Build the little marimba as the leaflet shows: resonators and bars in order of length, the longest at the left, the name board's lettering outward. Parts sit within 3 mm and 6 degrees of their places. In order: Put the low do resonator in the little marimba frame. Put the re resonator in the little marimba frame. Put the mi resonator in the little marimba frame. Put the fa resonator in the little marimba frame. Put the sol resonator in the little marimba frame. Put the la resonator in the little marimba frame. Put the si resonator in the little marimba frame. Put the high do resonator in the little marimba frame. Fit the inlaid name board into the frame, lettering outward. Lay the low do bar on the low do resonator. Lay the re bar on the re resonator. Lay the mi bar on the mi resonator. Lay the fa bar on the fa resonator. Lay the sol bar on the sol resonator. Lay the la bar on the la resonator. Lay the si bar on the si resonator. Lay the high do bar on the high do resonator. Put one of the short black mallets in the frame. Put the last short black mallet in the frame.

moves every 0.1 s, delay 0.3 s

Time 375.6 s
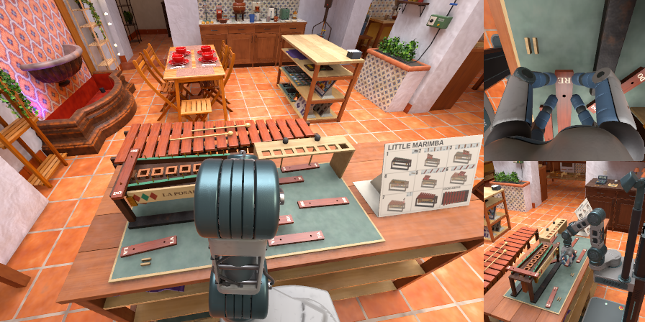C543 R504665340499600500559500580044t500468656i531500657m500531657r468500657e503556285 E492543

R492445503
R484448505
R477452507499499500500
R474464508499494500500
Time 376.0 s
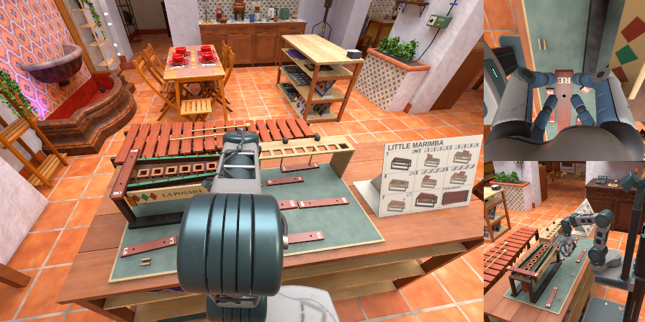C543 R502638341500600501560500580044t500468656i531500657m500531657r468500657e502556270 E492543

R475476508500488500500
R477485507500484500500
R478489507500482500500
R476492507500481500500
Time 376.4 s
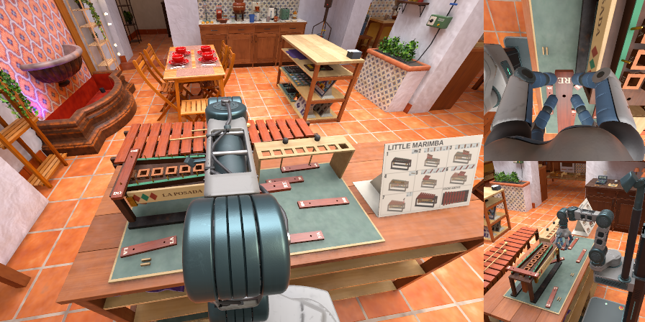C543 R492622343500600500552500585044t500468656i531500657m500531657r468500657e502556272 E492543

R474493508500480500500
R472495508500480500500
R470496509500481500500
R466498510500481500500
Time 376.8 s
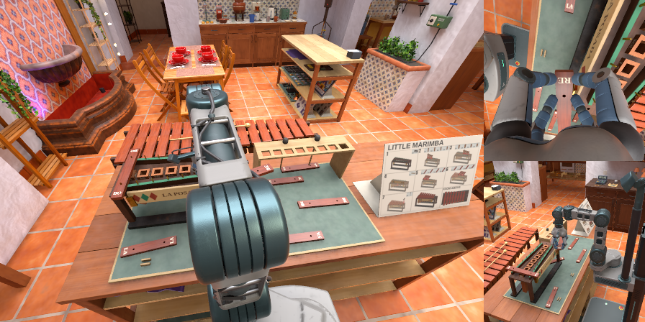C543 R482618346500600500527500596044t500468656i531500657m500531657r468500657e502555277 E492543

R464500510500481501500m499471486
R464501511500481501500m499471486
R464500511501481501500m499471486
R464500511501481500500m499471486
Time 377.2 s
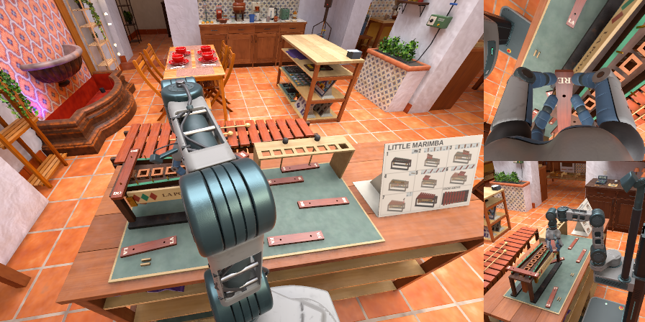C543 R468617350500600499499501600044t500468656i531500657m500531657r468500657e498556285 E492543

R463501510500481500500m499471486
R464501511500481500500m498471486
R464500511501481501500m498471486r529500486
R464500511501481501500m498471486
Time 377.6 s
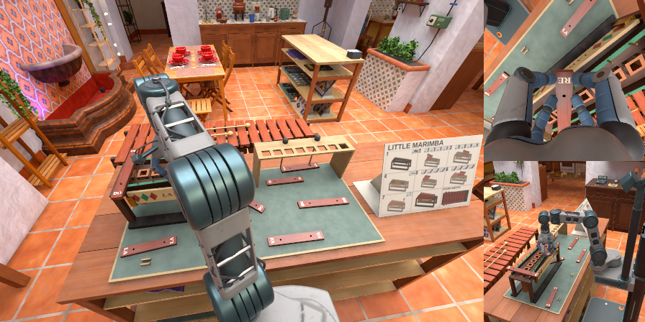C543 R452617355500600499471501596044t500468656i531500657m500531657r468500657e491559295 E492543

R463501510500481500500m498471486
R463501510500481500500m498471486
R463501511500481501500m498471486
R464500511501481501500m498471486
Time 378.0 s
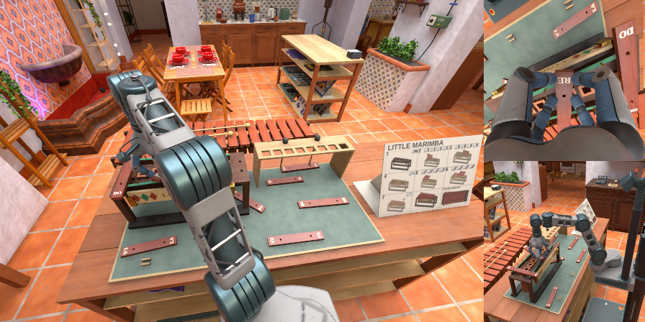C543 R436617359501600500445501583044t500468656i531500657m500531657r468500657e482564306 E492543

R467501510501482501500m498471486
R476505507500487501500m498471486
R485508504500493501500m498471486
R494505502501497501500m498471486
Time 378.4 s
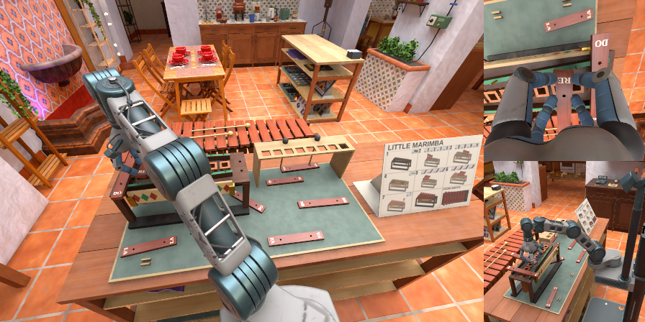C543 R421618363501600500424501565044t500468656i531500657m500531657r468500657e471575317 E492543

R498501501m498471486
Rm498471486
Rm498471485
Rm498471485
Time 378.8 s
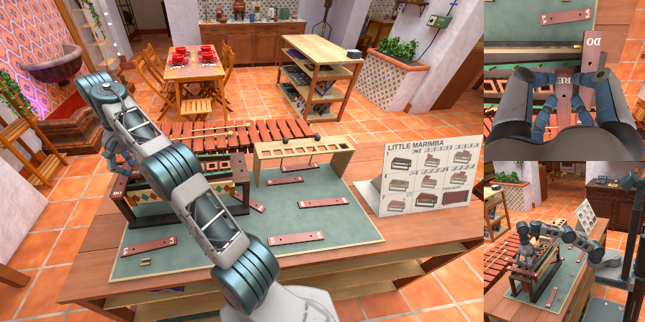C543 R417620364500600500420500560044t500468656i531500657m500531657r468500657e468579319 E492543

Rm498471485
Rm498471486
R501500499m498471486
R501500497m498471485
R501500495m498471485
R500500495m497471485
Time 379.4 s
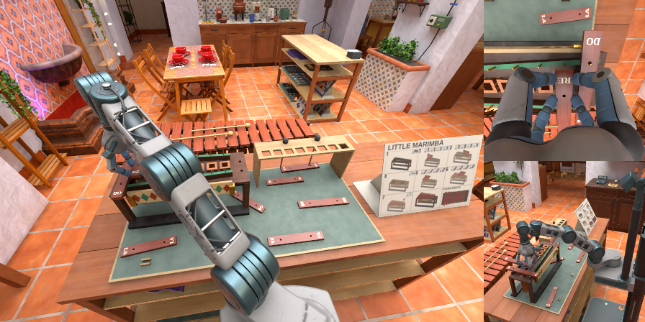C543 R417620364500600500420500560044t500468656i531500657m500531657r468500657e468578318 E492543

R500500495m497471485
R501500495m497471485
R501500495m497471485
R501500495m497471485
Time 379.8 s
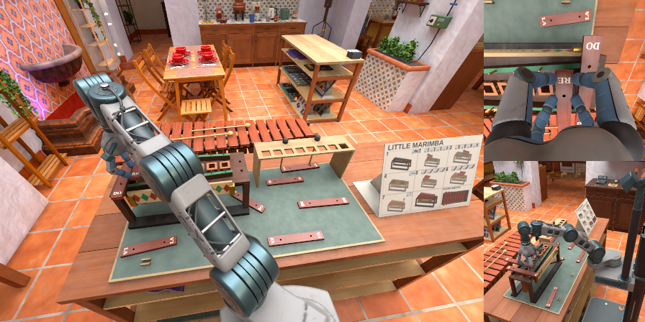C543 R417621362500600500420500560044t500468656i531500657m500531657r468500657e469576316 E492543

R500501496500499500500m497471485
R501503496m497471485
R501506497500500500500m497471485
R501508499m497471485
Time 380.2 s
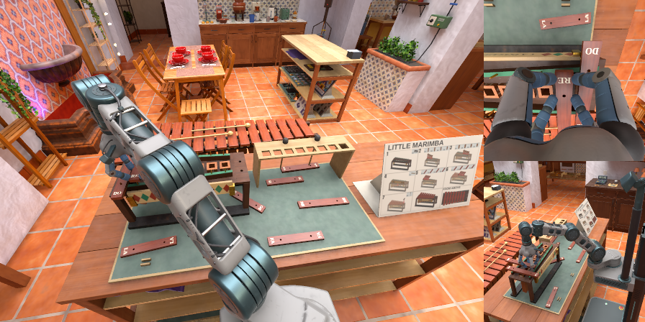C543 R418621360500600500420500559044t500468656i531500657m500531657r468500657e470574314 E492543

R500510499m497471486
R500510499m497471486
R500510500
hold
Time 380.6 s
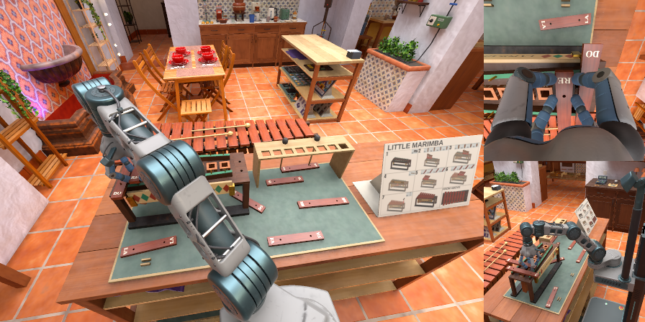C543 R417622360499600501420499559044t500468656i531500657m500531657r468500657e471573313 E492543

hold
R500506500
R500503500
R500499500
R500496500
R500495500
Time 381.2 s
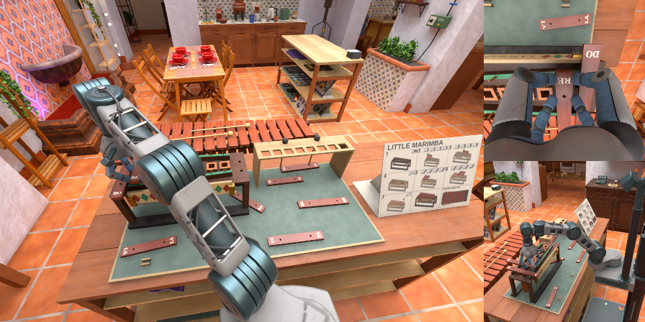C543 R418622360499600501420499559044t500468656i531500657m500531657r468500657e471573313 E492543

hold
hold
hold
R500501502
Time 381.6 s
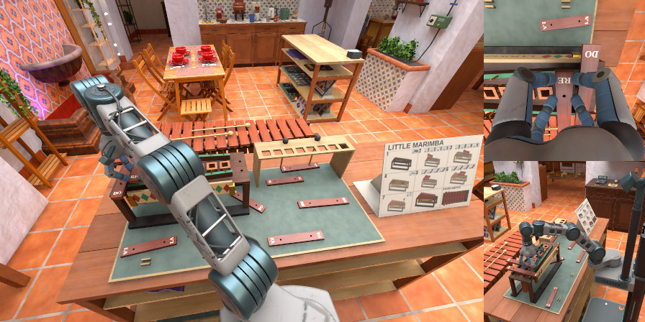C543 R418620359500600500420500559044t500468656i531500657m500531657r468500657e470574314 E492543

R500503503500499500500
R500505503
R500506502
R500507501
R500511501
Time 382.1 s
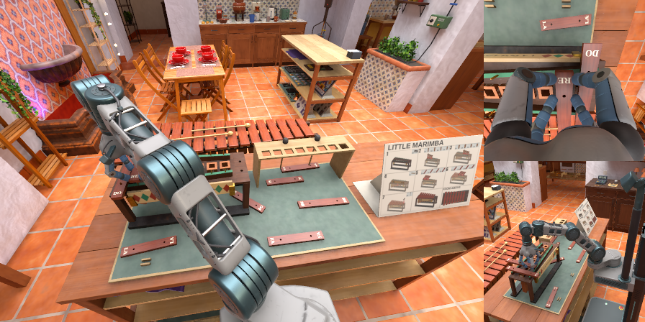C543 R418621360500600500419500559044t500468656i531500657m500531657r468500657e470574314 E492543

hold
R500511501
hold
hold
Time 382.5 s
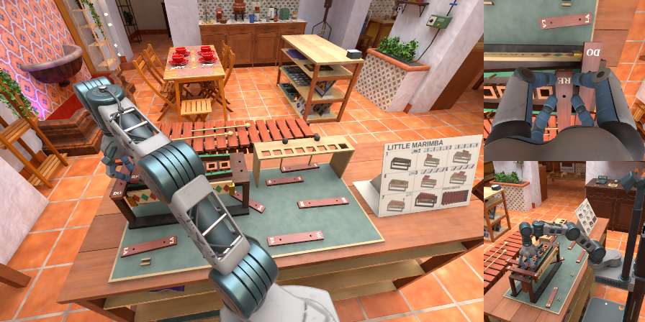C543 R417622361499600501419499559044t500468656i531500657m500531657r468500657e470574314 E492543

R500504501
R500499501
R500498501
hold
hold
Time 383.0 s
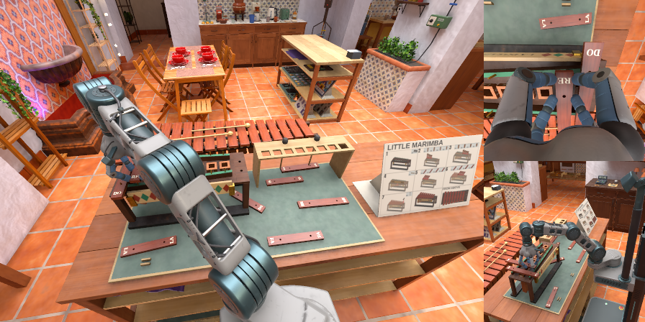C543 R418622361500600500419500559044t500468656i531500657m500531657r468500657e470574314 E492543

hold
R500496497
R501493493
R502495484
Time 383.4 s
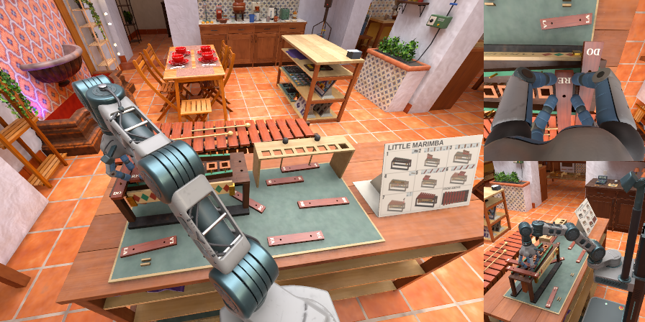C543 R418621361500600500419500559044t500468656i531500657m500531657r468500657e470574315 E492543

R503499478
R503501479500501500500
R502501485
R501501492
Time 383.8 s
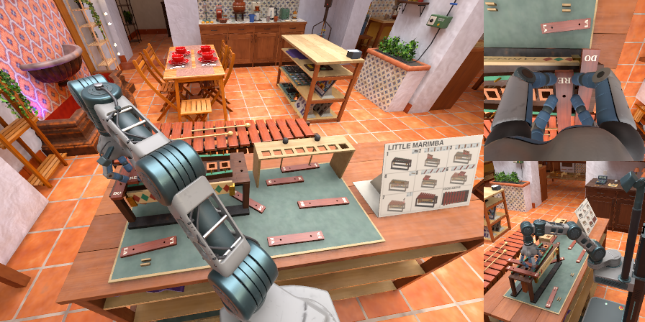C543 R418620355500600500419500559044t500468656i531500657m500531657r468500657e472570309 E492543

hold
hold
hold
R500503501
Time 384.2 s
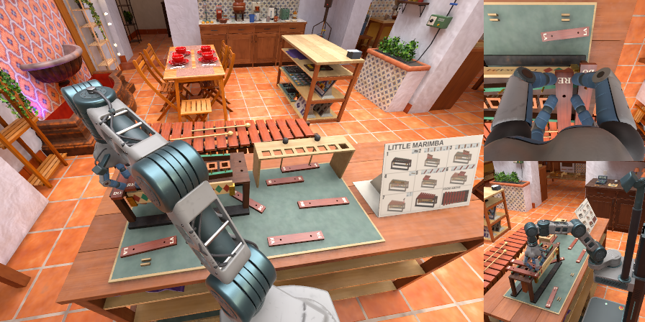C543 R419620351500600500420500560044t500468656i531500657m500531657r468500657e474567306 E492543

R501507501
R500510501e496501494
R500510500e492502490
R501507499e494502492
Re499500497
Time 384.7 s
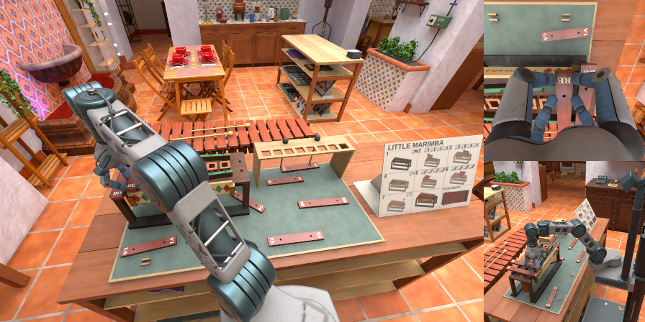C543 R419622351500600500419500559044t500468656i531500657m500531657r468500657e473568304 E492543

hold
hold
hold
hold
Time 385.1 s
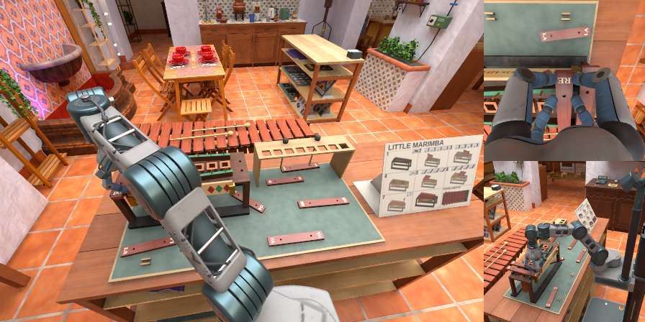C543 R419624351500600500420500559044t500468656i531500657m500531657r468500657e471568303 E492543

Rt500514494i478500490m500478490r522500490
R500500500t500505498i492500497m500492497r508500497
Rt500499500i501500500m500501500r499500500
Rt500497500i503500500m500503500r497500500
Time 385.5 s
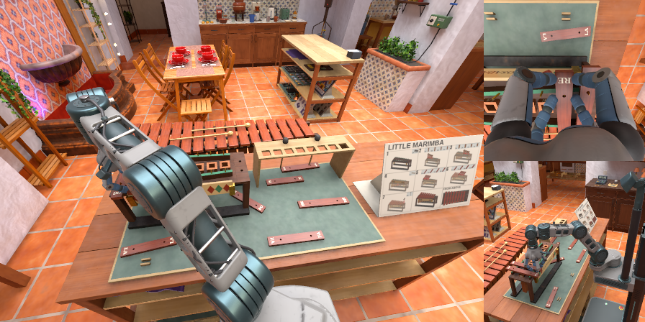C543 R419624351500600500420500559044t500468656i531500657m500531657r468500657e472568303 E492543

Rt500496500i504500500m500504500r496500500
hold
hold
Rt500501500
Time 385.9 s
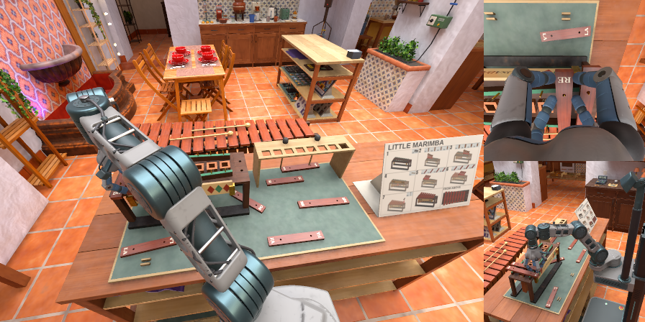C543 R419624351500600500420500559051t500464656i535500657m500534657r464500657e471568303 E492543

Rt500501500
R500499500
hold
R500498500i501500500m500502500
R500498500t500499500i502500500m500502500r499500500
hold
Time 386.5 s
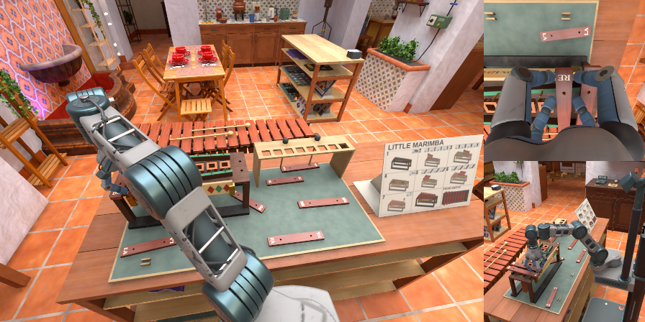C543 R419624351500600500420500559053t500464656i536500657m500536657r463500657e472568303 E492543

R500499500t500498501m500502500
Rt500498501i501500500r499500500
hold
hold
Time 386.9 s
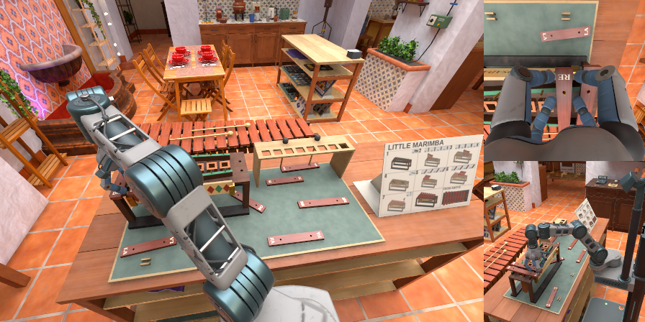C543 R419623351500600500420500559056t500463657i538500657m500537657r462500657e472568303 E492543

R506490501t500495500i505500500m500506500r495500500e515493511
R514481502m500507501e523490512
R530482506m500505500
R538490505m500502500
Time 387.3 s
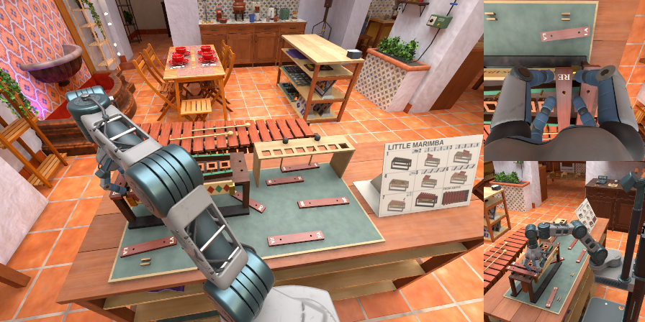C543 R420622351500600500419500559060t500460657i539500657m500539657r461500657e475567305 E492543

R548497505
R556499508
R559500508e535487485
R557500506
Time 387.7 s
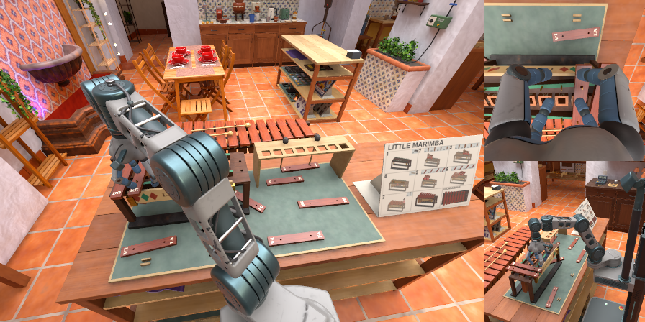C543 R435618353500600500419500559068t500457657i543500657m500544657r457500657e488561304 E492543

R556500506500501499500
R558500507
R557500507
R557499507
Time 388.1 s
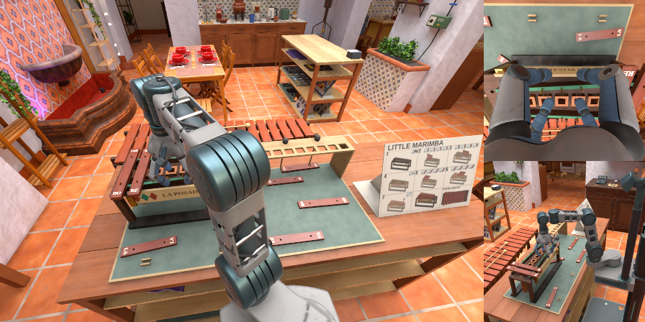C543 R459618356500600500420499560068t500457657i543500657m500544657r457500657e502556297 E492543

R557499508
R557500508499501500500
R557500507
R557500507
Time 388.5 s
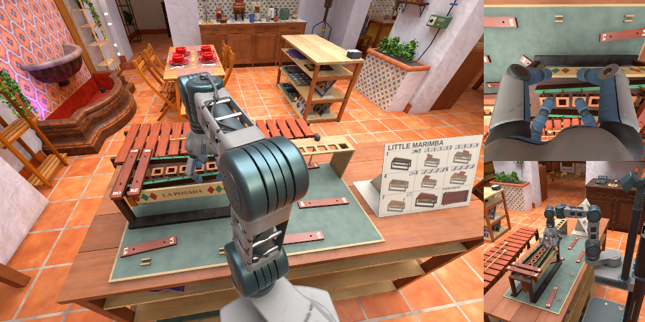C543 R484618359500600500420499560068t500457657i543500657m500544657r457500657e513555293 E492543

R557500507
R557500507500501499500
R557499507e511501503
R556499507
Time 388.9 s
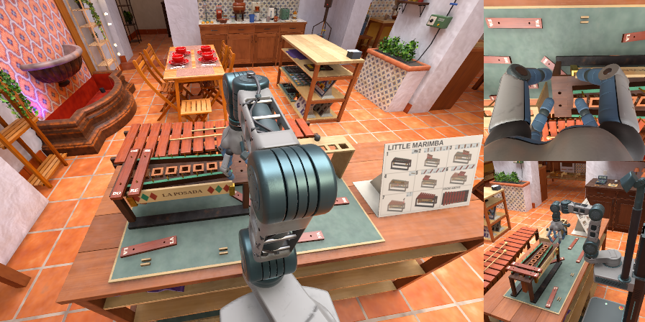C543 R508618362499600500420499561068t500457657i543500657m500544657r457500657e521556291 E492543

R556500507
R557501508
R557503508
R556507507500501500500
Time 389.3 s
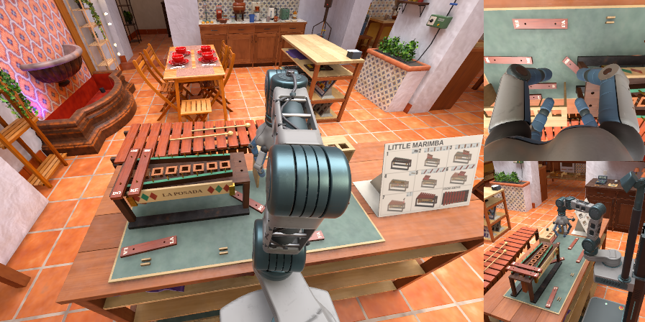C543 R532618365500600500421500561068t500457657i543500657m500544657r457500657e526556294 E492543

R554512507
R553518507500501499500
R550526506
R545533505
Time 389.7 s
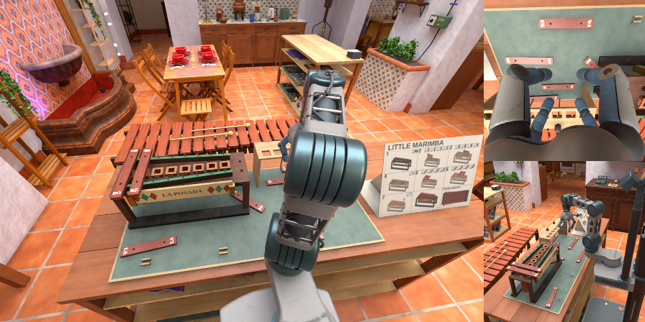C543 R556621368499600499421500562068t500457657i543500657m500544657r457500657e534556300 E492543

R538540505
R531546504
R524551503
R517554502
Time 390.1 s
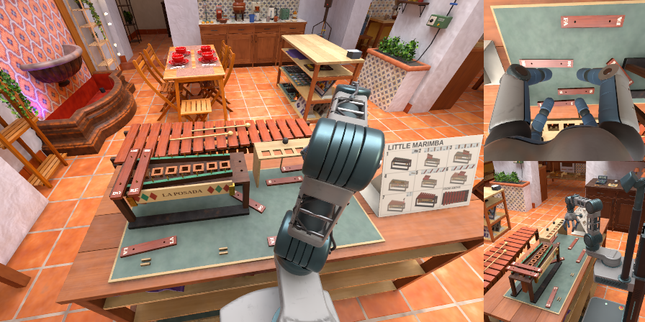C543 R576634371499600499421500562068t500457657i543500657m500544657r457500657e544556308 E492543

R510556502
R505555501
R501546501
R499533500
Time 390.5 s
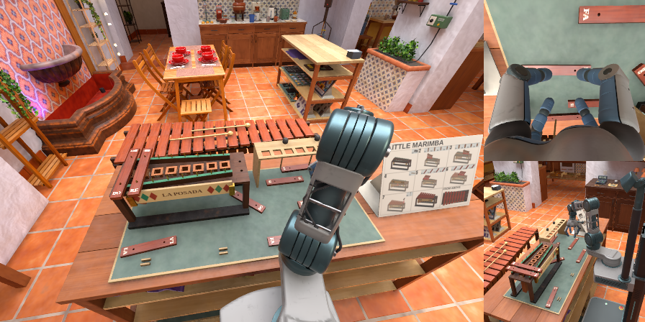C543 R584657372500600499421500562068t500457657i543500657m500544657r457500657e552558318 E492543

R498518500
hold
hold
hold
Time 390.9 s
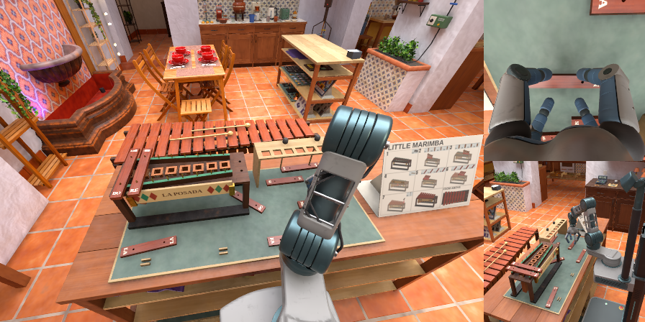C543 R585672372500600499422500562068t500457657i543500657m500544657r457500657e556560325 E492543

hold
R500507500
R500514500
R500516500
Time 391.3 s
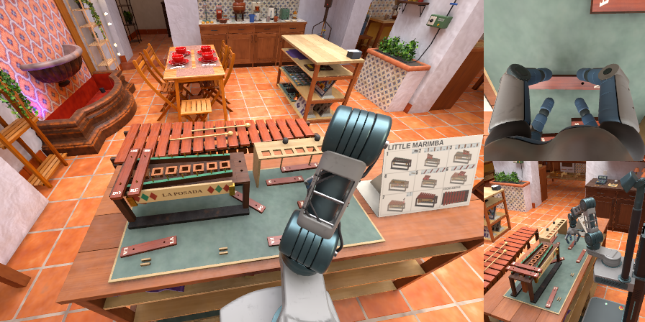C543 R584672372500600500422500562068t500457657i543500657m500544657r457500657e556560325 E492543

R500514500
R500508500
hold
hold
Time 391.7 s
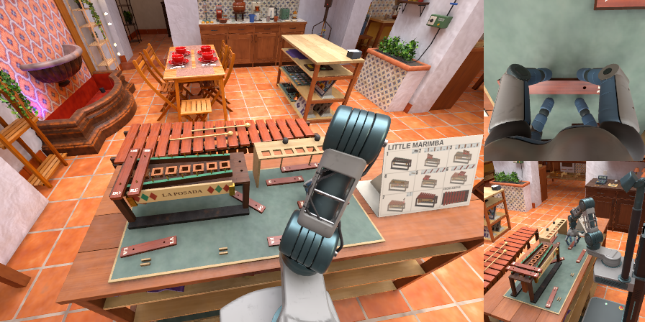C543 R584678372500600499422500562068t500457657i543500657m500544657r457500657e558562328 E492543

Rt500505500i496500500m500496500r504500500
hold
Ri496500500m500496500r504500500
Rt500505500i496500500m500496500r504500500
Ri496500500m500496500r504500500
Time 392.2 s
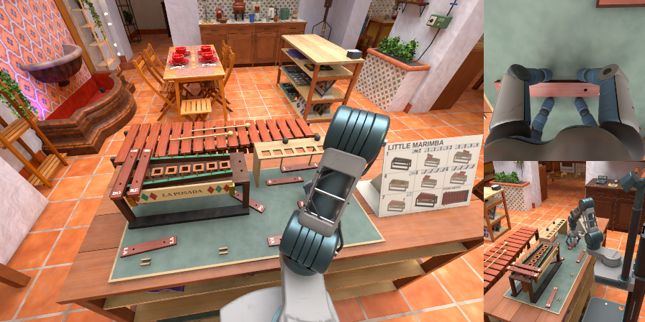C543 R584678372500600500422500562062t500460657i541500657m500541657r459500657e558562328 E492543

Rt500505500i496500500m500496500r504500500
Rt500505500i496500500m500496500r504500500
Rt500505500i496500500m500496500r504500500
Rt500499500i496500500m500496500r499500500
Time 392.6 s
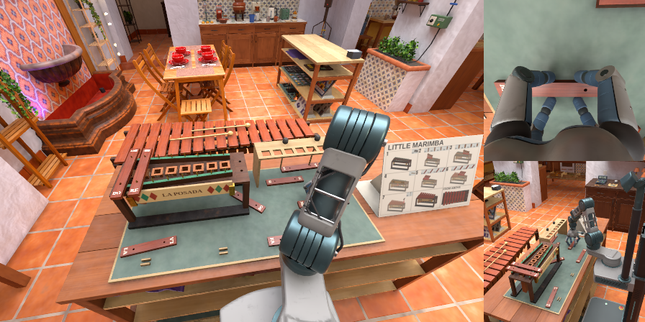C543 R584678372500600500422500562052t500466657i536500657m500537657r464500657e558562328 E492543

Rt500501499i500500501m500499500r501500500
Rt500509497i490500496m500489496r512500496
Rt500517494i479500491m500478491r524500491
Rt500521491i471500486m500471486r530500486
Rm500472487
hold
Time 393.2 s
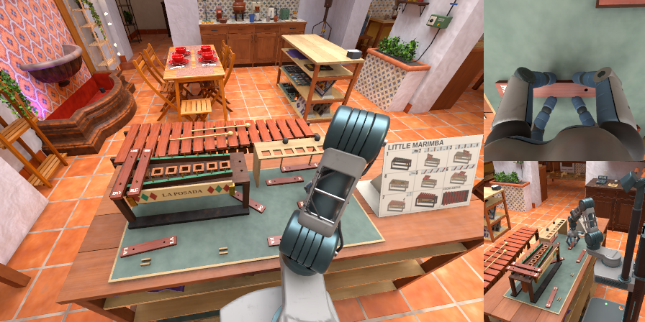C543 R584678372500600500422500562045t500469657i531500656m500533656r467500657e558562328 E492543

hold
R500498500t500518492
R500487500500501500500
R500475500500503500500
R500469500500509500500
R500468500500515500500e485494485
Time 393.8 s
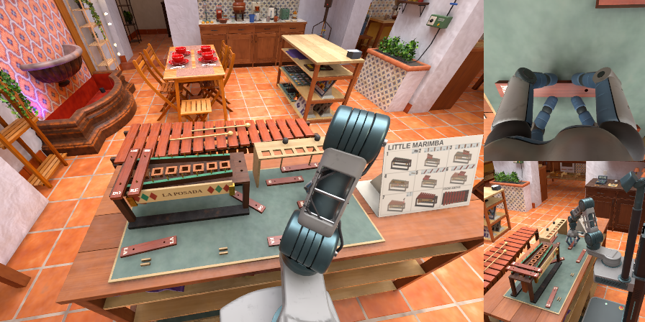C543 R584676372500600500422500562044t500470656i531500656m500532656r467500657e558561327 E492543

R500467500500518500500
R498466500500519500500
R498466500500520500500
R496467500500519500500
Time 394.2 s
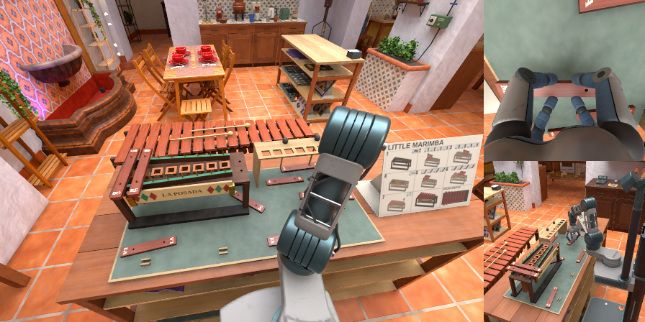C543 R584663372500600500435500576044t500470656i531500656m500532656r467500657e552558320 E492543

R494467501500519500500
R493468500500519501500
R490469500499519501500
R488470501499519500500
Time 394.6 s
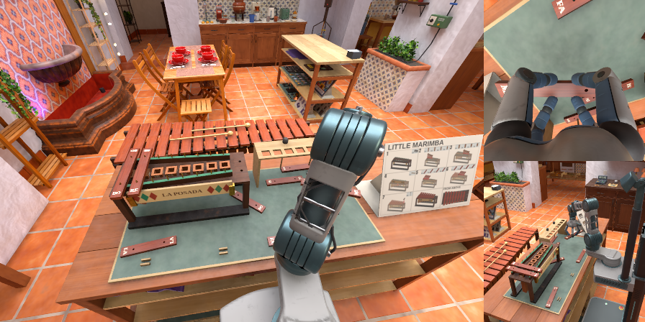C543 R583648372501600500459500591044t500470656i531500656m500532656r467500657e547557315 E492543

R485471501500519500500
R482472501500519500500
R479473501500519500500
R474475501500519500500
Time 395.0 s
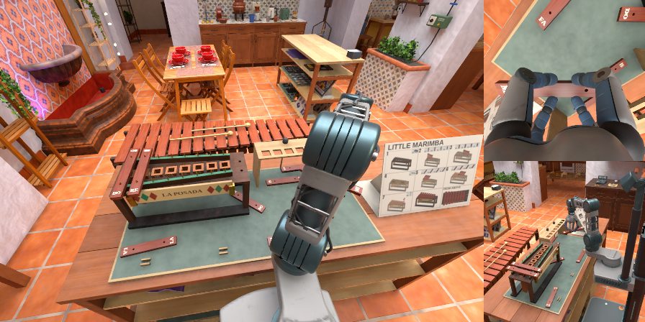C543 R578635372500600500487500599044t500470656i531500656m500532656r467500657e542556311 E492543

R467476501500517500500
R460477501500515501500
R453480502500511501500
R449485502500509500500
